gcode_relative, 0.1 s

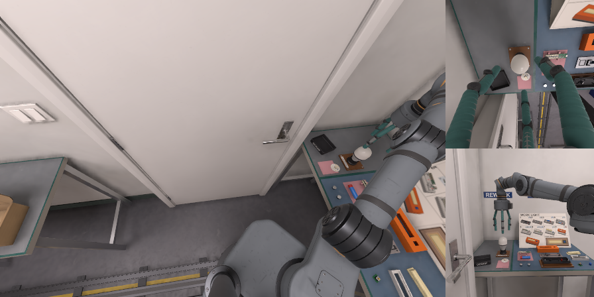R 725 -29 175, 0 0 -100, -7 -100 0, 90. Base. Camera -8 213 794, 40 34 -85, 64 -77 0

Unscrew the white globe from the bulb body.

G91 G1 X0.0 Y0.1 Z-5.5 A0.0 B0.0 C0.4 S76.0
